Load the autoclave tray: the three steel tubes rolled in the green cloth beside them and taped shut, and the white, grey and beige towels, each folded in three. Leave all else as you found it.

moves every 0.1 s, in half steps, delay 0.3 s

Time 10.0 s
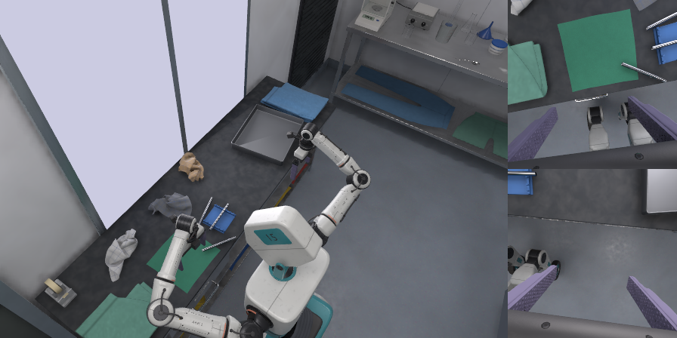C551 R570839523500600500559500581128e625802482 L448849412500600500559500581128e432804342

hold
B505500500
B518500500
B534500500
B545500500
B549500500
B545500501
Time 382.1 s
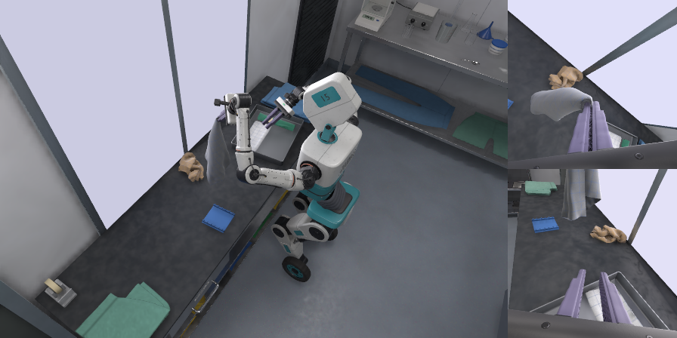C551 R530855614430557458448500586026e645822675 L471789557464582545484447584002e505793480

L522504524505484485500
L520504524507486485500
L521504522506486487500
L519504519504486489500
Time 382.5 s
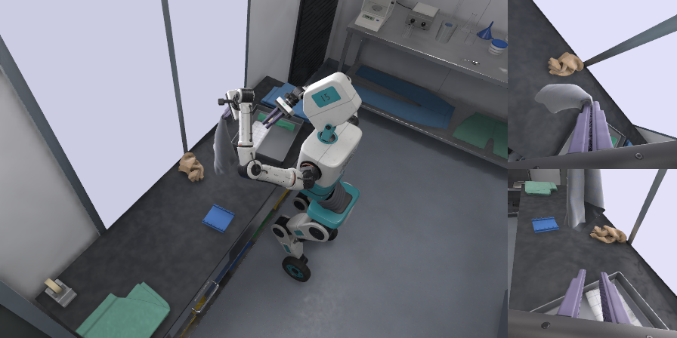C551 R530854614430557458448499586026e645822675 L477790563468584543467447578002e506789483

L517504519504488489500
L515504517504490489500
L514502515504490490500
L514500513503492492500
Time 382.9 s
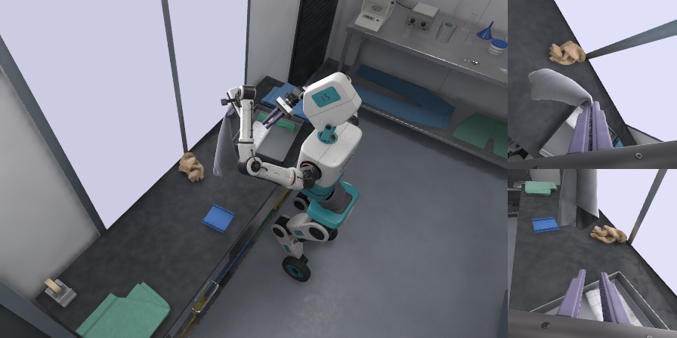C551 R530854614430557458448499586026e645822675 L481791568471585543454448572002e506788486

L512502512501494494500
L509502510501494496500
hold
hold
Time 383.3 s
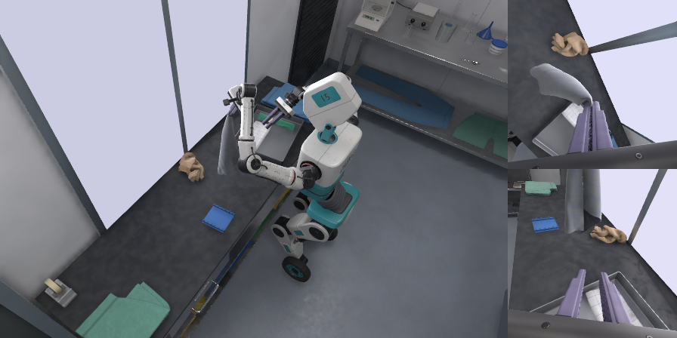C551 R530854614430557458448499586026e645822675 L484792571474586544445450567002e506787489

hold
hold
hold
hold
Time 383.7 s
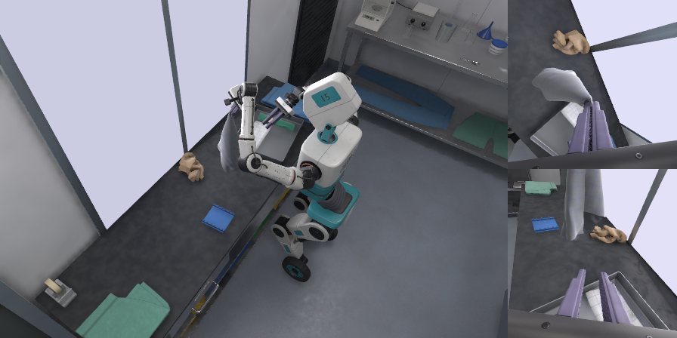C551 R530854614430557458448499586026e645822675 L485792572474586543443450566002e506787490

hold
hold
hold
hold
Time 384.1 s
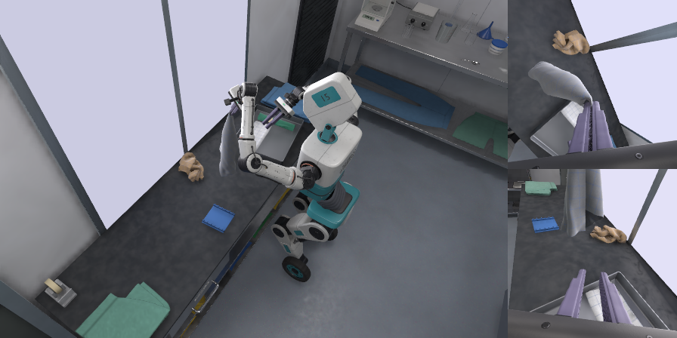C551 R530854614430557458448499586026e645822675 L485792572474586543443450566002e506787490

hold
hold
hold
hold
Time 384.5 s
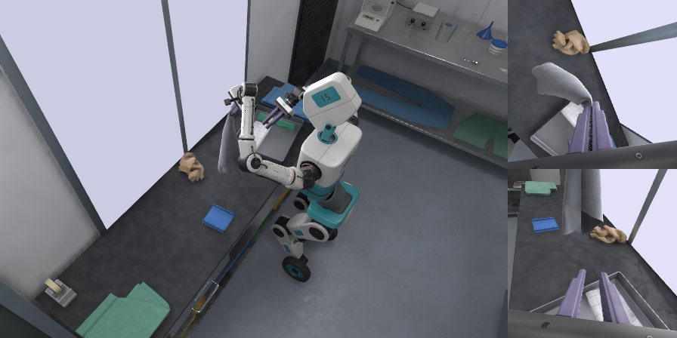C551 R530854614430557458448499586026e645822675 L485792572474586543443450566002e506787490

hold
hold
hold
hold
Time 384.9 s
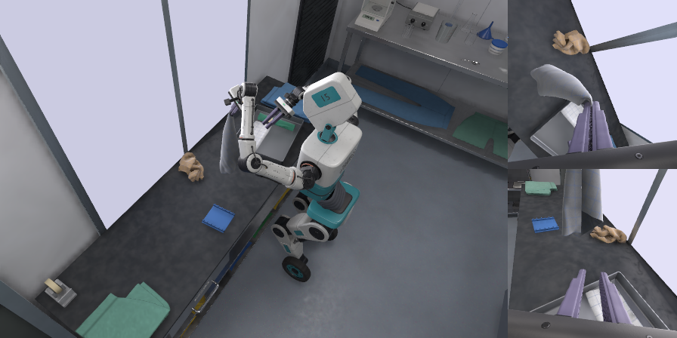C551 R530854614430557458448499586026e645822675 L485792572474586543443450566002e506787490

hold
hold
hold
hold
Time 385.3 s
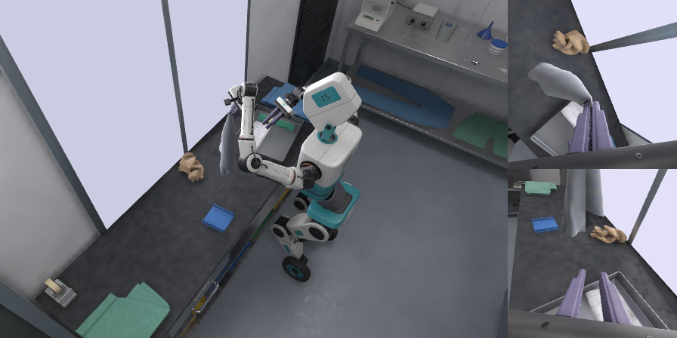C551 R530854614430557458448499586026e645822675 L485792572474586543443450566002e506787490

hold
hold
hold
hold
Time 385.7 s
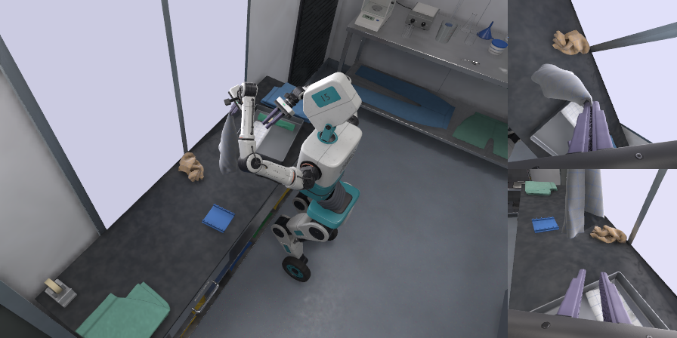C551 R530854614430557458448499586026e645822675 L485792572474586543443450566002e506787490

hold
hold
hold
hold
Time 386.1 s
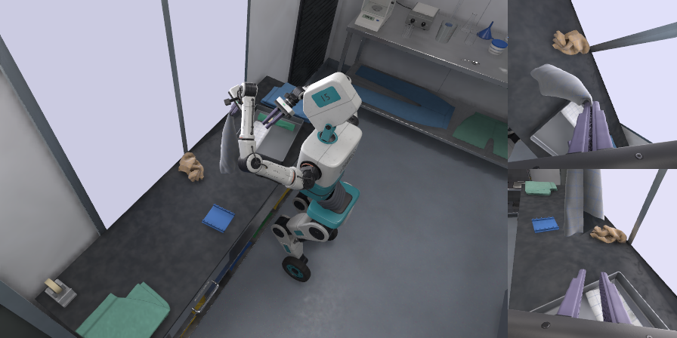C551 R530854614430557458448499586026e645822675 L485792572474586543443450566002e506787490

hold
hold
hold
hold
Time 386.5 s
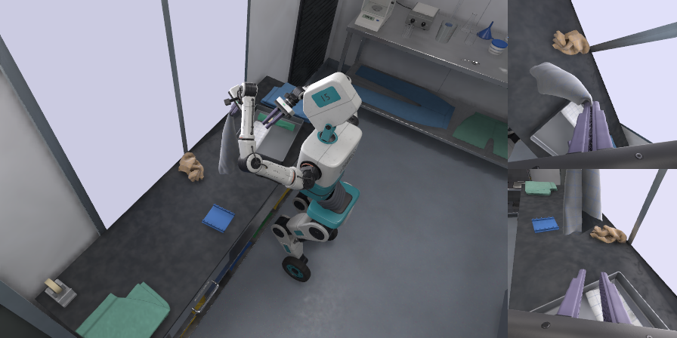C551 R530854614430557458448499586026e645822675 L485792572474586543443450566002e506787490

hold
hold
hold
hold
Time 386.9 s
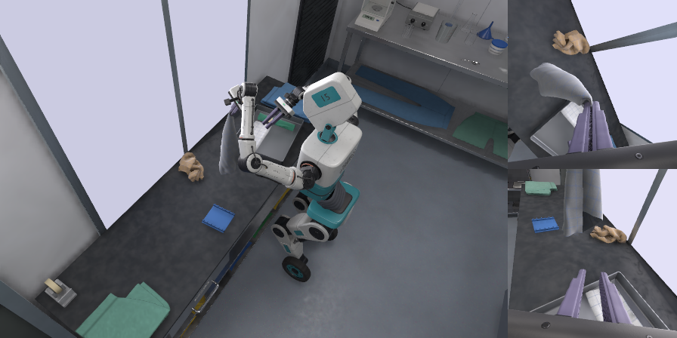C551 R530854614430557458448499586026e645822675 L485792572474586543443450566002e506787490

hold
hold
hold
hold
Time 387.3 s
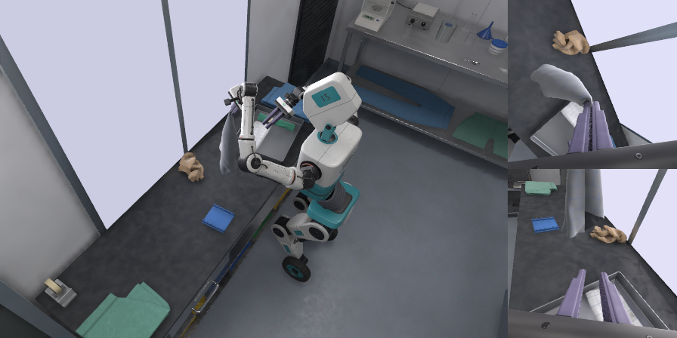C551 R530854614430557458448499586026e645822675 L485792572474586543443450566002e506787490

hold
hold
hold
hold
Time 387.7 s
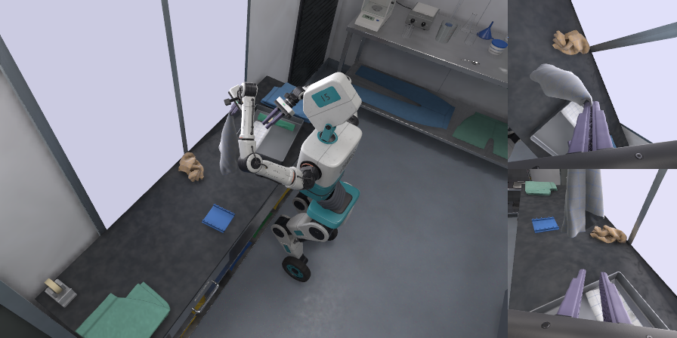C551 R530854614430557458448499586026e645822675 L485792572474586543443450566002e506787490

hold
hold
hold
hold
